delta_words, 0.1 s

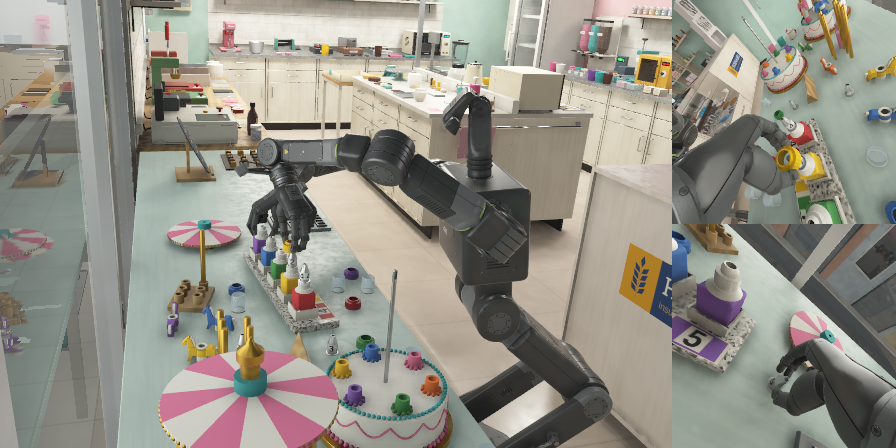R -179 695 1765, 0 100 -1, -95 0 -31, 23, tips 15 29 124, 24 68 125, 6 67 125, -10 40 66, -21 39 59. L -79 565 1384, 1 100 0, -55 1 83, 31, tips 15 -22 124, 23 -69 125, 7 -69 125, -10 -43 56, -22 -42 51. Base. Camera 724, 2 35 94, 100 -5 0

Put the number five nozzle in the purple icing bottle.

R down 9 close 5t500503500i500497500m500496500r500500501l500500501 L down 22 near 1 tipaway 0 close 15t501482496i499508498m500508497r500501500l500500500 B500500500
